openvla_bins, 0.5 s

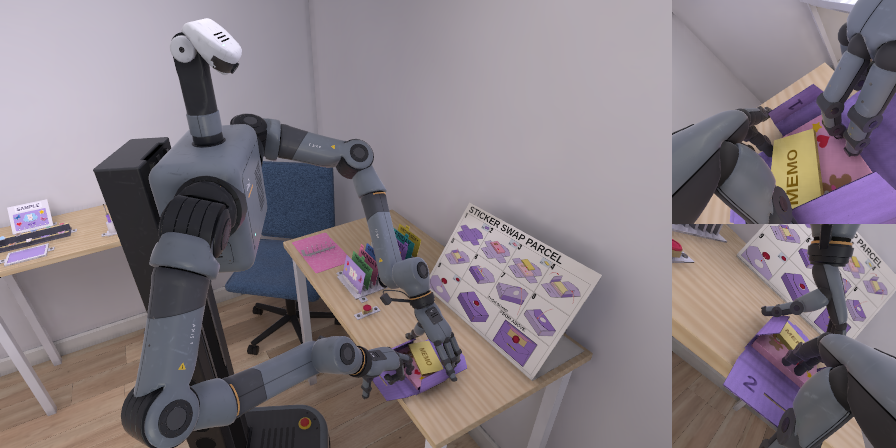R 122 381 994, 22 82 52, 85 -42 31, 96, tips 17 -13 122, 29 106 123, 6 107 124, -13 40 67. L 241 340 1049, 1 87 49, -56 -40 73, 96, tips 16 31 112, 33 -140 100, 6 -98 126, -17 -99 121. Base. Camera 852, -5 -86 -50

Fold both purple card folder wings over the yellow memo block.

128 128 128 128 128 128 230 128 135 129 127 120 129 128 122 127 128 128 128 127 120 124 113 134 123 255 128 125 130 128 126 126 128 123 125 128 128 128 128 128 128
